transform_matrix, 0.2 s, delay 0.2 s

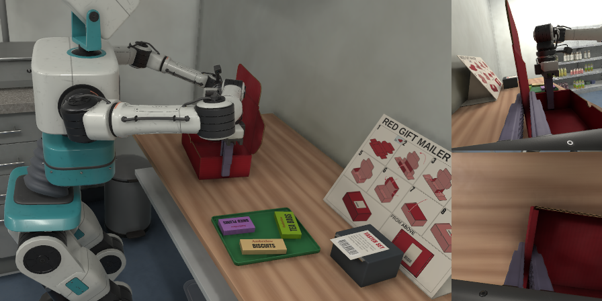R 457 -110 26, 1 0 -100, 1 100 0, 9. L 537 85 134, -1 -100 0, -100 1 3, 11. Base. Camera 14 -1312 748, 31 84 -45, 95 -29 10
right matrix: -1.000 0.008 0.008 0.457 0.008 1.000 -0.005 -0.110 -0.008 -0.005 -1.000 0.026; gripper: 0.009
left matrix: 0.027 -1.000 -0.014 0.537 -0.001 0.014 -1.000 0.085 1.000 0.027 0.000 0.134; gripper: 0.011
base: 0.000 0.000 0.000

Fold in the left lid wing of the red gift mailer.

right matrix: -1.000 0.008 0.001 0.457 0.008 1.000 0.001 -0.111 -0.001 0.001 -1.000 0.020; gripper: 0.028
left matrix: 0.029 -1.000 -0.009 0.539 -0.001 0.009 -1.000 0.085 1.000 0.029 -0.001 0.132; gripper: 0.000
